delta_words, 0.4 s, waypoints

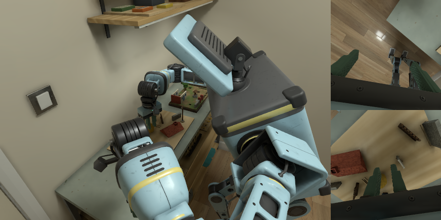R -96 622 790, 0 100 1, -78 1 -63, 22. L -88 497 332, 1 100 0, 9 0 100, 110. Base. Camera 741, -2 56 83, 100 4 0

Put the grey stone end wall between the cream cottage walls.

R left 82 down 27 near 112 ccw 23 L right 0 tipaway 0 B500500500
